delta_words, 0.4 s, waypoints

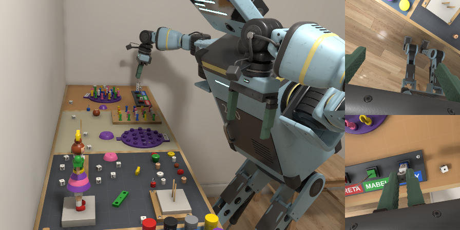R -147 471 1816, -20 98 -4, -22 0 98, 13. L 201 295 766, 0 100 0, -50 0 87, 110. Base. Camera 576, 3 35 94, 100 -8 0

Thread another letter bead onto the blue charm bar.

R left 1 down 22 near 1 close 6 L right 0 B499500500
